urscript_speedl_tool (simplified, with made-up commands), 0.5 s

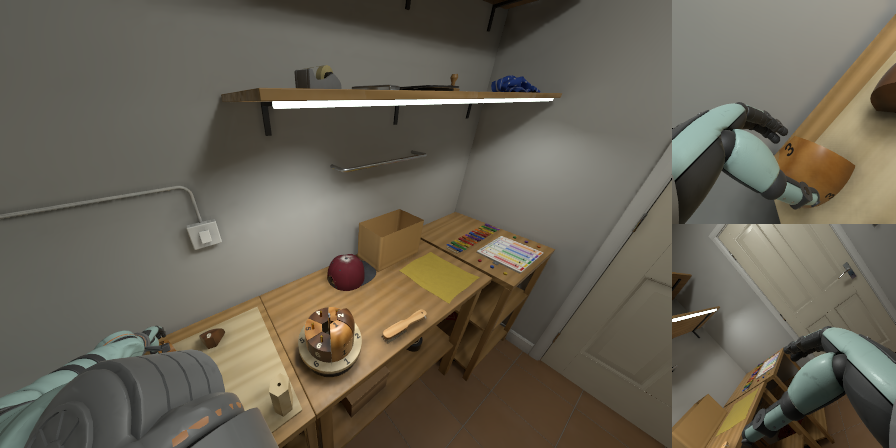R 421 462 -68, -25 2 97, 97 -6 25, 81, tips 13 -10 103, 18 89 104, 3 90 105. L -563 673 435, -7 99 14, 44 15 -88, 66, tips 12 0 105, 18 -78 105, 3 -79 105. Base. Head 46 28. Camera 1539, -1 48 88, 100 1 0

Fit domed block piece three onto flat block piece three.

right: speedl(in_tool([0.000, 0.000, 0.000, 0.00, 0.00, 0.00]), a=5)
right: rq_move(0)
right: set_thumb([0.000, 0.000, 0.000])
right: set_index([0.000, 0.000, 0.000])
right: set_middle([0.000, 0.000, 0.000])
left: speedl(in_tool([-0.001, 0.011, 0.065, 0.00, 0.00, 0.00]), a=5)
left: rq_move(47)
left: set_thumb([0.000, 0.000, 0.000])
left: set_index([0.000, 0.000, 0.000])
left: set_middle([0.000, 0.000, 0.000])
set_base([0.000, 0.000, 0.000])
set_head([0.00, 0.00])
